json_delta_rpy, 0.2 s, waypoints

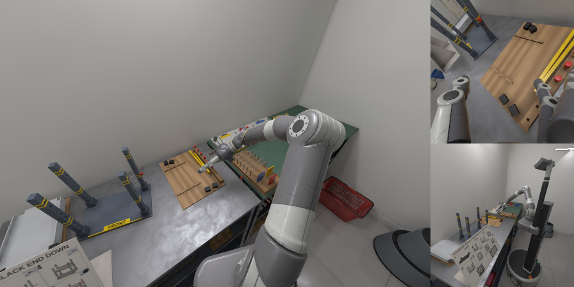R 601 55 169, 6 77 -64, 78 -43 -46, 142, tips 0 -84 180, 30 124 158, 0 81 182, -30 122 159. Base. Camera 23 137 806, 75 -17 -64, -22 -97 0

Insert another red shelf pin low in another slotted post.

{"arm": {"grip": 1.00, "thumb": {"thumb_x": 0.0, "thumb_y": -8.8, "thumb_z": -3.7}, "index": {"index_x": 0.0, "index_y": 0.6, "index_z": -0.6}, "middle": {"middle_x": 0.0, "middle_y": 9.1, "middle_z": -4.0}, "ring": {"ring_x": 0.0, "ring_y": 2.0, "ring_z": -1.6}}, "base": {"forward": 0.2, "left": 0.0, "turn_left": 0.0}}
